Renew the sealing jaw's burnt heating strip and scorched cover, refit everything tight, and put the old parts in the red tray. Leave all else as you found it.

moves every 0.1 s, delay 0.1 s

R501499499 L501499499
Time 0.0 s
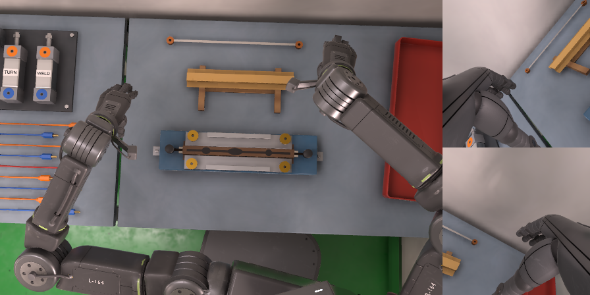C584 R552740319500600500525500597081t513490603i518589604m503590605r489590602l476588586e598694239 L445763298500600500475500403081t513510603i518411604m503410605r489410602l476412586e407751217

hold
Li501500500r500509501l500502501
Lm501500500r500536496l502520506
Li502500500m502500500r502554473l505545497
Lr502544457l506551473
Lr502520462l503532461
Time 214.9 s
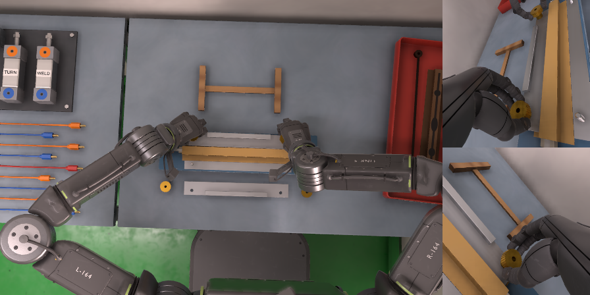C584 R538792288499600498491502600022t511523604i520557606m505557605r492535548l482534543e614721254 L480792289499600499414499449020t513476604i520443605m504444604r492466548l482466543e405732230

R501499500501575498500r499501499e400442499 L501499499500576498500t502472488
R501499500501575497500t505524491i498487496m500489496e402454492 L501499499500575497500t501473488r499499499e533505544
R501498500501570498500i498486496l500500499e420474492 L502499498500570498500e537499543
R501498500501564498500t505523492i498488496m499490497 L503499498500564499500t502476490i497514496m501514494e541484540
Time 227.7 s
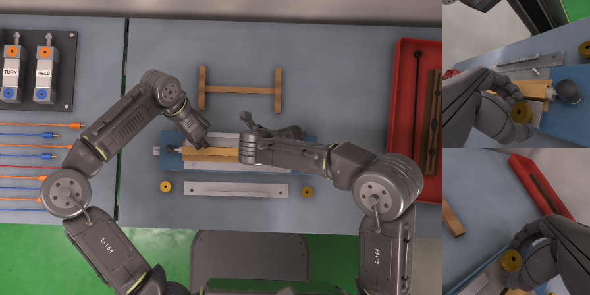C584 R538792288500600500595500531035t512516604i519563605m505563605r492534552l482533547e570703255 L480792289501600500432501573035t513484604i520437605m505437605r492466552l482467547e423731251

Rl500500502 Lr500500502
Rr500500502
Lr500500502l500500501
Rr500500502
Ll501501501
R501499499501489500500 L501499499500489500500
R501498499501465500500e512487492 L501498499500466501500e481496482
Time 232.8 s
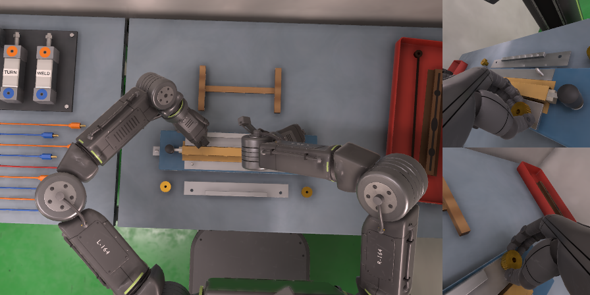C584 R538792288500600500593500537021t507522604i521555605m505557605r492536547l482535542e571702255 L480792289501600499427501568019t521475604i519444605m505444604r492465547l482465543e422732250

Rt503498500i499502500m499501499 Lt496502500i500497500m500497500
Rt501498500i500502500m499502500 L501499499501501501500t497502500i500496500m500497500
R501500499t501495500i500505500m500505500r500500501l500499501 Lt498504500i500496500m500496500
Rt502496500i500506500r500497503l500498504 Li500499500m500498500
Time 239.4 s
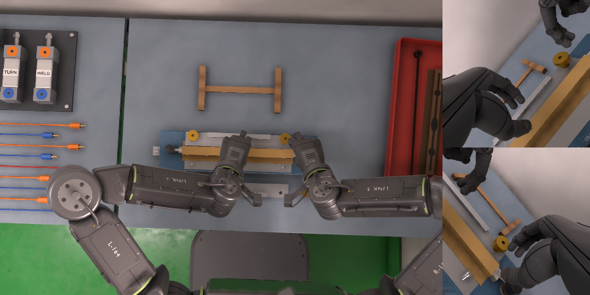C584 R544785279496599514477486596022t512522604i520557606m505557605r491534556l482533550e616706245 L511785280505599513472514405023t512479605i520443606m505443605r492466556l482467550e431718253

B499501500
B492506500
B479514500
B467523500
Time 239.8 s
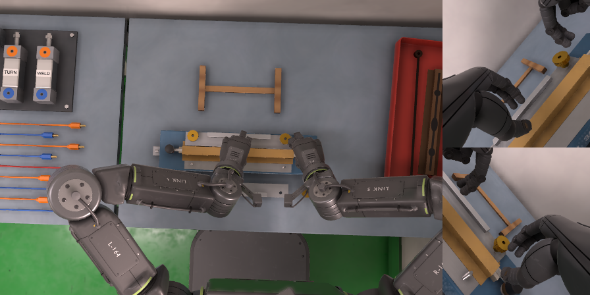C584 R543786279496599513477486596022t512522604i520557606m505557605r491534556l482533550e615706244 L510786279504599513471514405023t512479605i520443606m505443605r492466556l482467550e430718252

B459529500
B457530500
B460528500
B469522500
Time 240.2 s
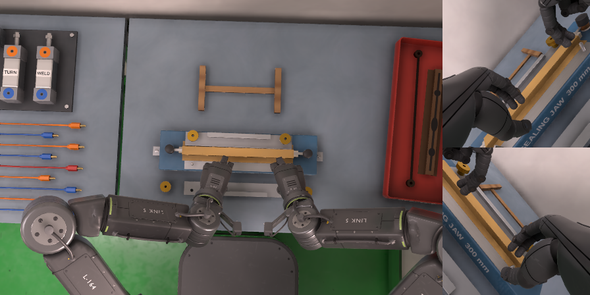C584 R531785262497599514477486596022t512522604i520557606m505557605r491534556l482533550e603706228 L498785262505599514471515405023t512479605i520443606m505443605r492466556l482467550e418717236

B482513500
hold
hold
hold
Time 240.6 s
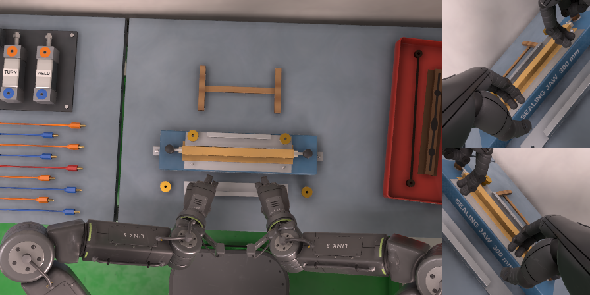C584 R524785253497599514477486596022t512522604i520557606m505557605r491534556l482533550e597706219 L491785254505599514472515405023t512479605i520443606m505443605r492466556l482467550e412718227

hold
hold
hold
hold
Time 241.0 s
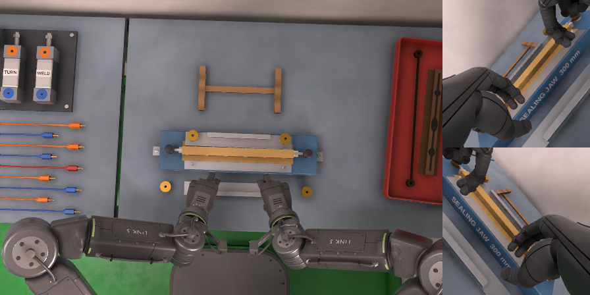C584 R525785254496599514477486596022t512522604i520557606m505557605r491534556l482533550e597706220 L492785255504599513471514405023t512479605i520443606m505443605r492466556l482467550e412718228

hold
hold
hold
R499509498 L500509498
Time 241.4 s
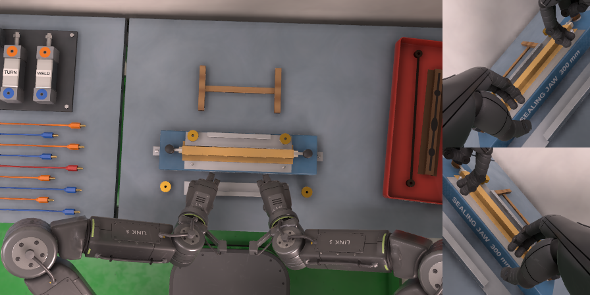C584 R525785254496599513477486596022t512522604i520557606m505557605r491534556l482533550e597706220 L492785255504599513471514405023t512479605i520443606m505443605r492466556l482467550e412718227

R499520498e500521513 L500520498
R499533498e501536520 L500533499
R499541498 L500541499
R500541498 L500541499
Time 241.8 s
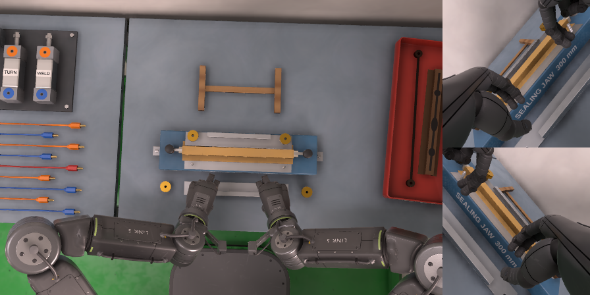C584 R525790254497599513477486596022t512522604i520557606m505557605r491534556l482533550e597711223 L492791254504599513472514405023t512479605i520443606m505443605r492466556l482467550e413721229

R500537498 L500537498e507525511
R500527498 L499527498
R500518498 L500517498
R500509499 L500509499
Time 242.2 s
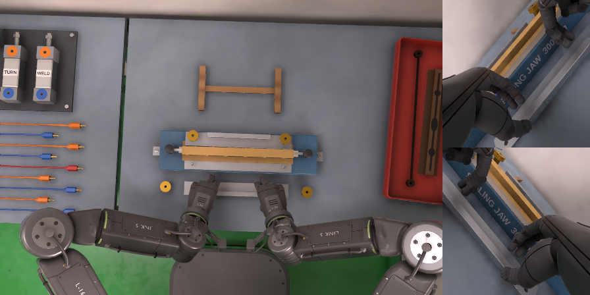C584 R525803254497599513477486596022t512522604i520557606m505557605r491534556l482533550e596722229 L492803255504599513471514405023t512479605i520443606m505443605r492466556l482467550e415730233

hold
hold
Rt500503500i500497500m500497500 Lt501497500i500504500m500503500
Rt500504500i500494500m500495500 Lt501495500i500507499m500505500
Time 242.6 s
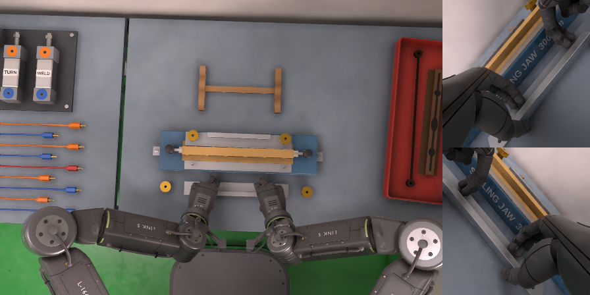C584 R525805253496599514477486596022t512522604i520557606m505557605r491534556l482533550e595724230 L492805254504599514471514405023t512478604i520443606m505443605r492466556l482467550e415731234

Rt500504500m500495500 Lm500505500
Rt500504500i500494500m500495500 Lt500495500i500506500m500505500
Rt500504500i500494500m500495500 Lt500498500i500501500m500505500
Rt500499500i500494500m500495500 Lt500501500i500499500m500505500
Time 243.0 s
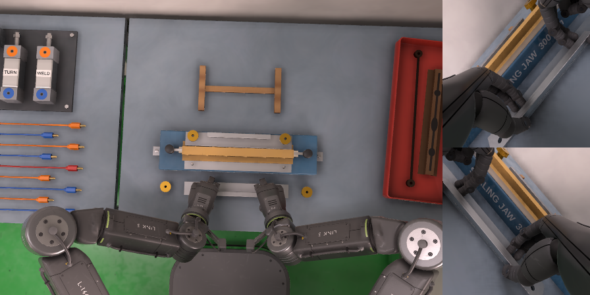C584 R525805253496599514477486596014t512525604i520551606m505551605r491534556l482533550e595724230 L492805254504599513471514405013t513475605i520449605m505448605r492466556l482467550e415731234

Ri500498499m500495500 Lm500505500
Rm500495500 Lm500505500
Rt500502500i500498499m500497500 Lm500505500
Rt500507499i499495499m500499499r500500499l500500499 Lt500498500i500501500m500501500
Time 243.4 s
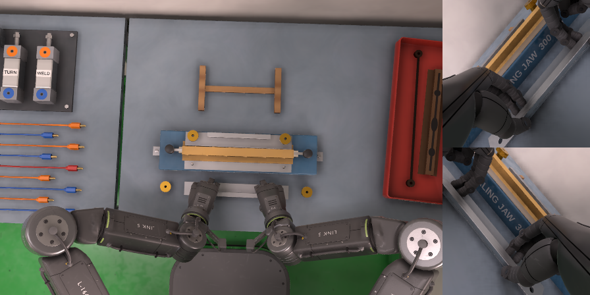C584 R524805254496599514477486596012t513523605i520548606m505546605r491534556l482533550e595724230 L492805254504599514471514405013t513476605i520448605m505454605r492466556l482467550e415731234

Rt501512497i499493498m500498498r500500498l501500498 Lt500492498i499503499m500501499r500500499l500500499
Rt501515496i498492498m500496498r500500497 Lt501488497i499505498m500503498r500500498l500500498
Rt501513496i498491497m500496498l501500498 Lt501486496i499506498m499504497r500500497l501500498
Rr500500498l501500498 Lm499505498l501499498
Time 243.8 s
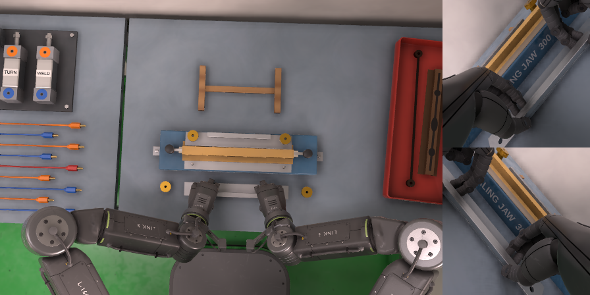C584 R525805254496599514477486596009t513525605i520548606m505544604r491534553l482533548e595724230 L492805254504599514471514405009t513475604i519451605m506455605r492467554l482467549e415731234

Rr500500498 Lr500500498l501499498
Rr500500498l500500498 Lr500500498l501500498
Lr500500498l500500498
Rr500500498l500500498
Lt500489497r500500498l500500498
R500499499t500512497r500501498l500501498 L500498499
R500495499 L500494499r500499498l500499498
R500481501e500482494 L500480501
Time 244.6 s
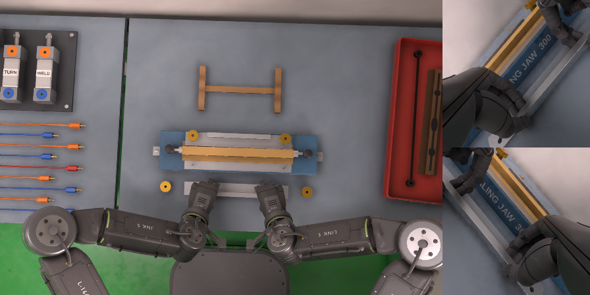C584 R525805254496599514477486596008t513525604i520547606m505544604r492534549l482533544e595724230 L492805254504599514471514405008t513474604i520451605m505455605r492467550l482467545e415731234

R501461503i498491497r500501499l500501499e504467485 L500460503
R501449509 L500449509
R501450517 L501450517r500499499l500499499
R501463529500499500500 L501463528500499500500
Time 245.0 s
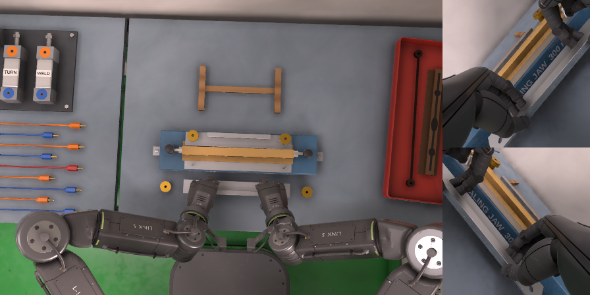C584 R525796255496599514477486596008t513525605i520547606m506544604r492535548l482535543e597716226 L492796256504599513471514405008t513474604i520451605m505455605r492466548l482466543e414724231

R502479540i498490496r500501499 L502479539e502488496
R502493539 L502493539e505495501
R502503528 L501503528r500499499
R501506514 L501506514
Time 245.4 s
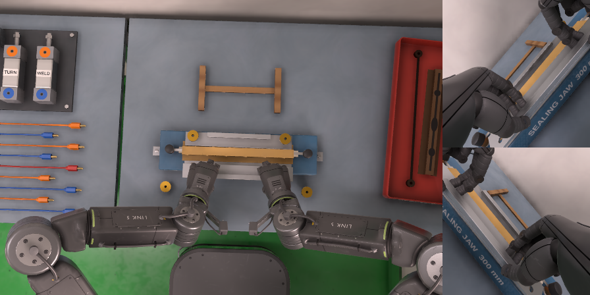C584 R525787266496599513477487596008t513525605i520547606m506544604r492536547l482535543e598711222 L492787267504599513472514405008t513474604i520451605m505455605r492465548l482465543e413719229

Rt499513496m499498499 L500505504
hold
hold
hold
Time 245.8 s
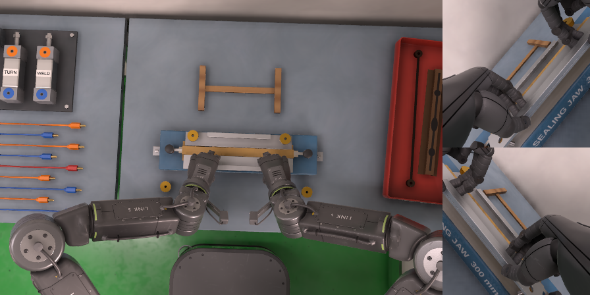C584 R525788270496599513476486596008t513525605i520547606m505544604r492536547l482535543e597713224 L492788270504599513472514405008t513474604i520451605m505455605r492464547l482465543e414720230

hold
R500503500 L500502500
R500506500 L500505500
R500507500500499499500e501512505 L500507501
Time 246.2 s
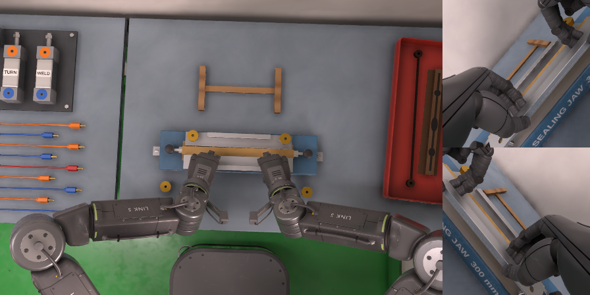C584 R525789270496599513477486596008t513525605i520547606m505544604r492536547l482535543e597713224 L492789270504599513472514405008t513474604i520451605m505455605r492464547l482465543e414720230

R500506500e502514505 L500506500
L500504500
R501502499
L500500499
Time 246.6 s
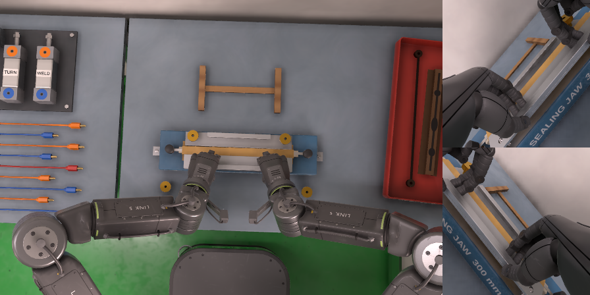C584 R525791270497599513476486596008t513525605i520547606m505544604r492536547l482535543e598716225 L492791271504599513472514405008t513474604i520451605m505455605r492464547l482465543e414722231

hold
hold
R500504499 L500504499
R500509499 L500509499
R500511499 L500511499t499489497
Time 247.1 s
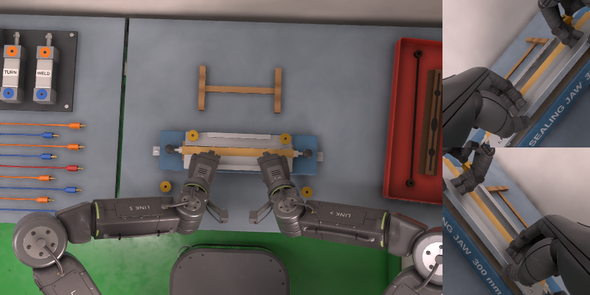C584 R525791270497599513476486596008t513525605i520547606m505544605r492536547l482535543e598717225 L492791271504599513472514405008t513474604i520451605m505455605r492464547l482465543e415722231

R500511499500500500500t499510498i499493498m500499500 L500511499t499491498i499503499m500504498
R500507500t500503499i500498499m500499500 Lt500497499i500501499m500501499
Rt500499500i500501500m500501500 L500501499t500501500i500499500m500499500
Rt500499500i500501500m500502500 Lt500502500i500499500m500499500
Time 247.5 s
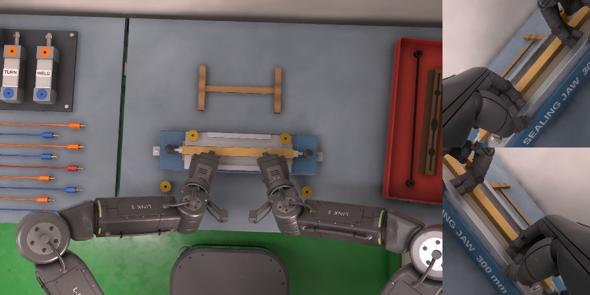C584 R525795270497599513476486596009t513524605i520547606m505544605r492536547l482535543e598719226 L492795271504599513472514405009t513474605i519451605m505455605r492464547l482465543e415724232

Rt500498500i499502500m500502500 Lt500502500i500498500m500498500
Rt500498500i499502500m500503500 Lt500503500i500498500m500498500
Rt500495500i500507500m500507500r500499501l500500501 Lt500504500i500495500m500493500r500501501l500501501
Rt500497500i500510499m500509500r500498503l501498502 Lt500502500m500491501
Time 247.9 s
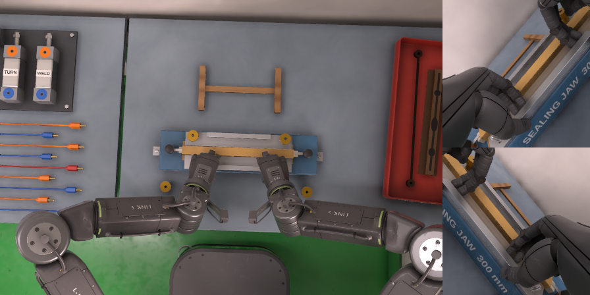C584 R525795270497599514476486596014t513522605i519550606m505547605r492536547l482535543e598720226 L492795271504599513472514405015t513477605i520448605m505452605r492464547l482465543e415724232

Rt500499500i500510499r500499505l500498504 Lr500502505l500502504
R500499499t500502499i500504499m501504500l500499503 Lt500499500r500501504
Rt500503500i500499500m501503501r500500502l500500502 Li500499501l501501505
Rm501503501r500500502l501500501 Lm501498500r500500502
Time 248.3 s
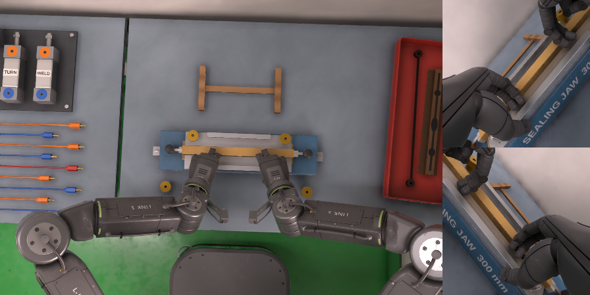C584 R525795270497599514476486596024t513521604i519559605m505555604r492534552l482533547e598720226 L492795271504599513472514405022t513479605i520444605m505444605r492466551l482467546e415724232

Rl500500501 L500500499500500501500l501500503
Rm500503501r500500502l500500501 Lr500500502
Rl500500501 Ll500500501
Rr500500502l500500501 Lr500500502
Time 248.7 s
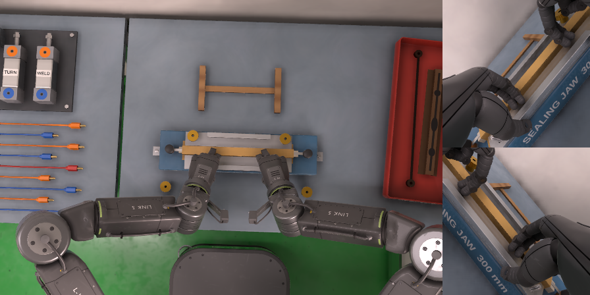C584 R525795270497599514476486596022t513522605i519557605m506556605r492534554l482533548e598720226 L492795271503599513472514405022t513478605i520444606m506443605r492466554l482467550e415724232

Rl500500501
R500495500m500503501l500500501 L500495500m500499500
R500487499l501500502 L500486500
R504480497500499500500t500494499i501505500m500509500 L496479498500502500500t500505500i500495500m500494500
R510477493499496499500t500492500i501508500m500509500 L488476494499505500500t500508500i500492500m500492500
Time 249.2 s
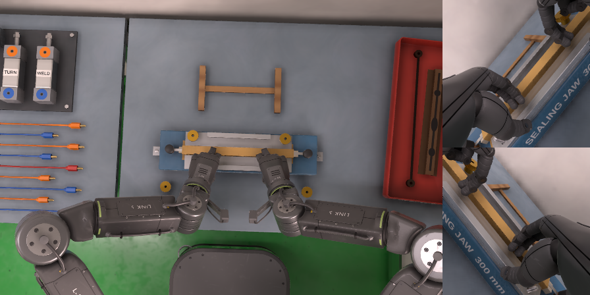C584 R525793270497599513476486596023t513522605i519557605m506559606r492534555l482533550e598719226 L492793271503599513472514405023t513478605i520443606m506442605r492466555l482467550e415723232

R524481487497490499500m500505499 L474481489497511501500e470487473
R539488479494483498500e549508459 L458488483494517502500m500497500e453494459
R549496474493479497500e561526449 L449496478493522503500e443510451
R552504472493477497500e560540446 L446503476493524503500e441527447
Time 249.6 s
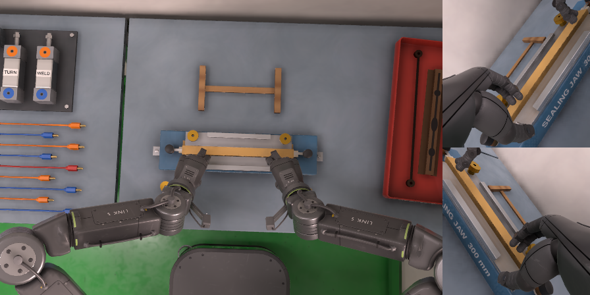C584 R534787266497600509464491593038t513515605i520565605m506565605r492534555l482533550e607716218 L483787267503600509460509409038t513486605i520436606m506435605r492466555l482467550e406719224

R548513474494478497500e548541450 L450513478494523503500e450535452
R541524477495481497500e535539459 L456524482495519503500e463537461
R532528483496486498500e523532470 L465528486496515503500
R522524489497491498500 L476524491497510502500
